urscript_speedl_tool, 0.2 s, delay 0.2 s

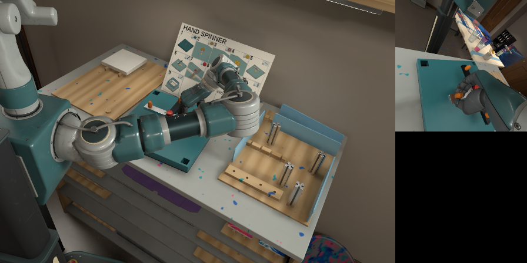R 42 762 873, -2 100 -1, -95 -2 -33, 9, tips 15 34 124, 24 58 126, 6 57 125, -11 43 56, -22 42 51. Base. Camera 1708, 6 68 73, 100 -9 0

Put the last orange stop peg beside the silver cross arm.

speedl(in_tool([0.000, 0.000, 0.000, 0.00, 0.00, 0.00]), a=5)
rq_move(200)
set_thumb([0.000, -0.025, 0.000])
set_index([0.001, 0.035, 0.001])
set_middle([0.000, 0.033, 0.000])
set_ring([0.001, -0.006, 0.007])
set_little([0.000, 0.000, 0.000])
set_base([0.000, 0.000, 0.00])
